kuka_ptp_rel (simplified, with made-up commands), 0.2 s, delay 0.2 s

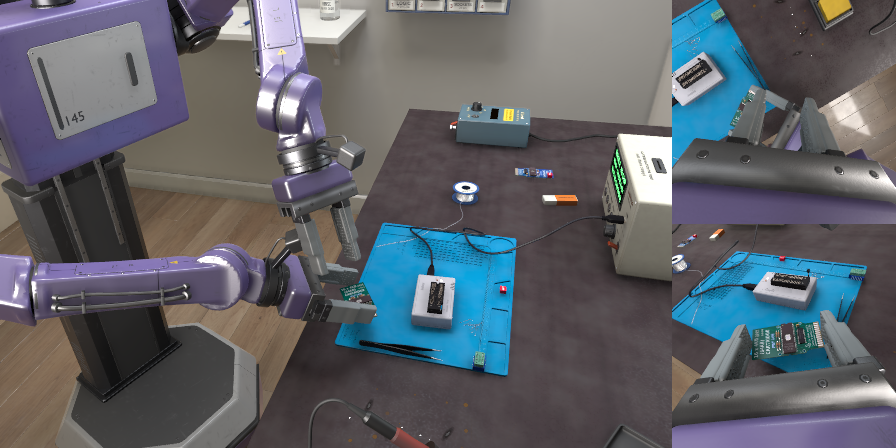R joints 58 29 98 85 47 15 9, 615 53 59, 54 74 -40, 80 -59 0, 80. L joints 127 -3 37 77 -38 -44 -132, 627 -7 171, 40 -13 -91, -31 -95 0, 41. Torso joints 690. Camera 1009 -464 615, -53 64 -55, 79 62 -4

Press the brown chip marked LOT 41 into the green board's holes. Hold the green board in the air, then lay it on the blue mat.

R: PTP_REL {A1 -0.46, A2 0.05, A3 0.61, A4 -0.01, A5 0.15, A6 0.33, A7 -0.75}
R: GRIP(69.9)
L: PTP_REL {A1 0.07, A2 0.06, A3 0.00, A4 -0.06, A5 0.19, A6 -0.20, A7 0.11}
L: GRIP(37.3)
